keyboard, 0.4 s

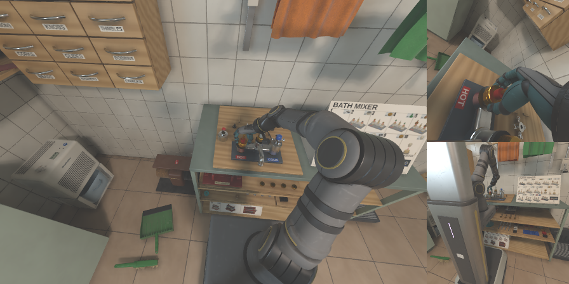R 134 556 457, 0 100 0, -89 0 46, 33, tips 7 15 104, 19 60 105, 3 62 105. Base. Camera 1406, 0 77 63, 100 0 0

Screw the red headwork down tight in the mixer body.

> e10 x15 thumb 4 0 -1
